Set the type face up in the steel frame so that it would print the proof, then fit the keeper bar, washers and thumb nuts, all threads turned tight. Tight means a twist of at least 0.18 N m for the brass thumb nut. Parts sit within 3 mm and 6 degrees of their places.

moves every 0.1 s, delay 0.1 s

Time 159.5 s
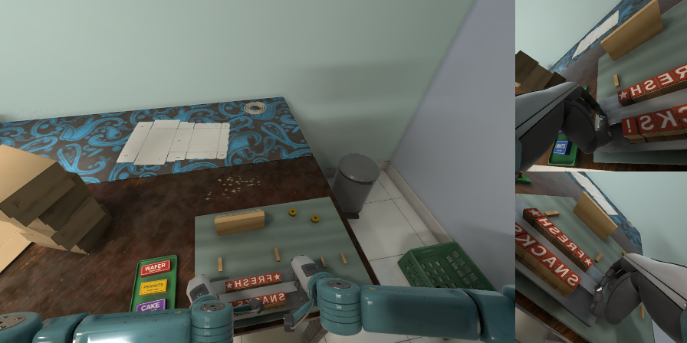C547 R524661304500600500482500598005t517532607i518559608m506544567e599595269 L468661293500600500558500419005t518468607i518440608m506455566e412598258

Rt500497500i500503500 Lt500503500i500497500
Rt500496500i500504500 Lt500504500i500496500
Rt500496500i499509500m500499503 Lt499505501i499494500m500501503
Rt500498500i498509500m500499505 Lt499504500m500501505
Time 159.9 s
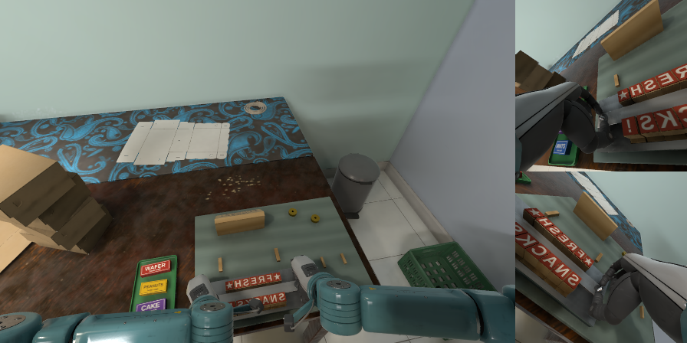C547 R524661304500600500482500598012t517527606i518564608m506544567e599595269 L468661293500600500558500419011t517472607i518435608m506456567e412598258

Ri498505500m500500506 Lm500500506
Ri499500500m500500505 Lm500500505
Ri500498500
Lt501499500m500500502
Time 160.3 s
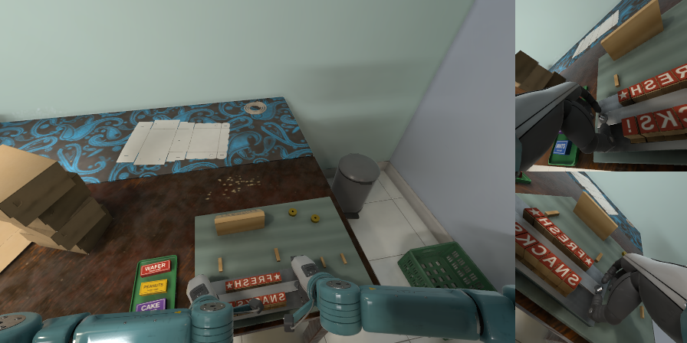C547 R524661304500600500482500598014t517526606i517568608m506544573e599595269 L468661293500600500558500419015t517474607i517433608m506456573e412598258

R500497500m500500501 L500497500
R500491500 L500491499
R500485500 L500485500
R500481500 L500481500e497494506
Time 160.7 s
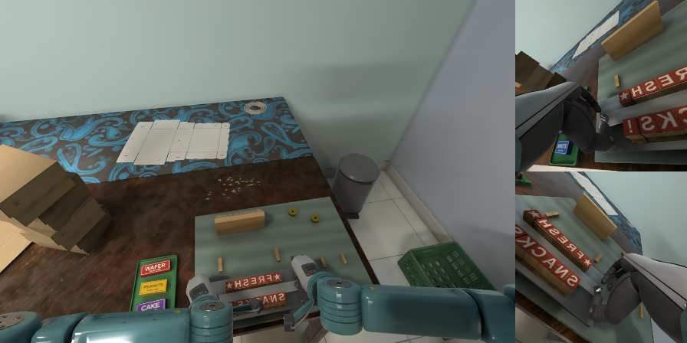C547 R524659304500600500482500598014t517527606i517568608m506544574e600595269 L468658293500600500558500419014t518474607i517432608m506456574e412598258

R500481500 L500482500
R500485500 L500485500
R500491500 L500491500
L500496500
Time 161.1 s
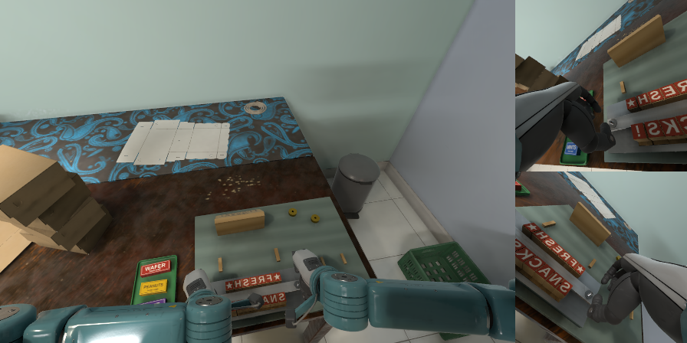C547 R524652304500600500482500598014t517527606i517568608m506544574e601593270 L468651293501600500558500419014t518474607i517432608m506456574e411596260

R500499500
hold
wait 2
Lt500503504i499496506m500500504
Lt500512513i500484515m499495523
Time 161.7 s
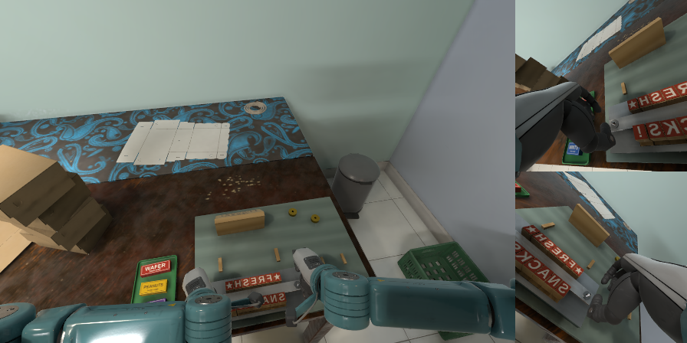C547 R524651304500600500482500598014t517527606i517568608m506544574e601593270 L468651293500600500558500419017t518475609i517430612m506457577e411596260

Lt499526517i501471516m498472544
Lt499533512i506470510m497449544
Li505479502m499451528
Lt498513499i505491499m503463508
